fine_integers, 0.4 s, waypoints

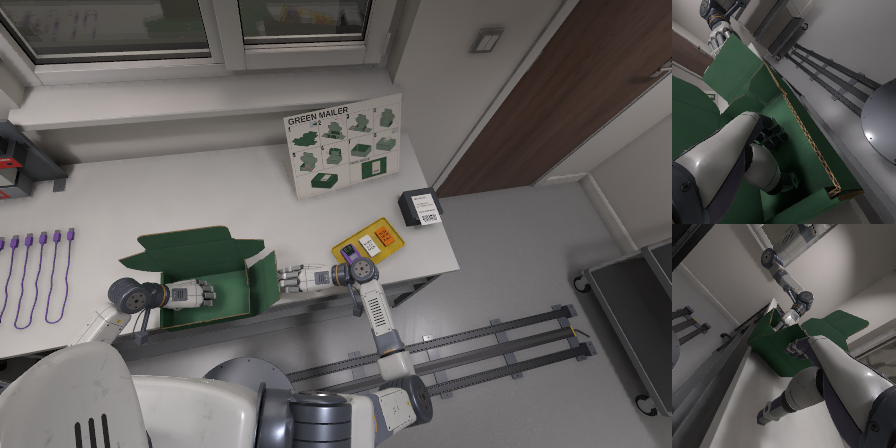R 394 -176 820, 14 50 -85, -28 85 45, 96, tips 21 -8 125, 21 107 124, 4 107 125, -13 112 120, -29 105 102. L 337 114 758, 11 1 -99, -20 98 -2, 52, tips 15 -13 124, 21 -81 126, 4 -79 125, -12 -80 122, -27 -82 109. Base. Camera 132 -185 1793, 44 -9 -89, 3 -99 12
39423,-17577,82041,-3541,28123,7345,9600,2088,-801,12453,2137,10680,12359,436,10733,12543,-1273,11155,11991,-2890,10467,10167,33725,11361,75802,-3071,30144,-64,5164,1507,-1316,12424,2124,-8073,12567,412,-7887,12501,-1244,-7971,12180,-2750,-8175,10941,0,0,0

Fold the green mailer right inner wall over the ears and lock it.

39836,-16715,82476,-3806,28069,8023,8129,1547,118,12422,2093,9423,12501,438,9390,12478,-1253,9481,12146,-2793,9605,10694,33468,11581,74869,-2977,30237,129,3660,1607,-1816,12424,2224,-7473,12467,417,-7833,12489,-1234,-8023,12144,-2703,-8151,10884,8,-11,2
